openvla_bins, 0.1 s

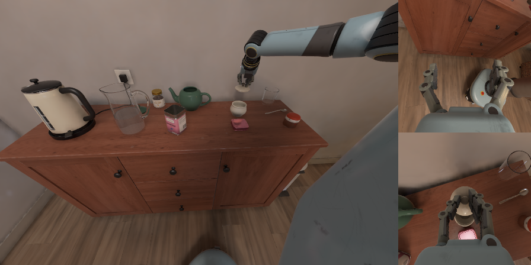R 232 -261 693, 13 21 97, 98 14 -16, 19. L -514 353 208, 27 -9 96, 94 -20 -28, 104. Camera 1221, 0 -76 -66

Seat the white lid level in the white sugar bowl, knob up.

124 142 119 128 128 128 0 128 128 128 128 128 128 255
